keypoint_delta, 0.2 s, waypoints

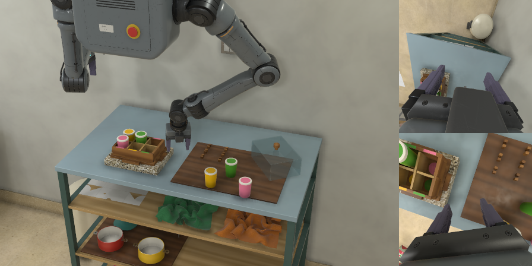R -89 1155 1905, -5 95 32, 99 0 16, 66. L -502 1010 2267, 1 100 0, 29 -1 96, 94. Base. Camera 1288, 0 50 87, 100 0 0

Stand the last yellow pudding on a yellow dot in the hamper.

R535505466506500511508500493 L500500500 B500500500
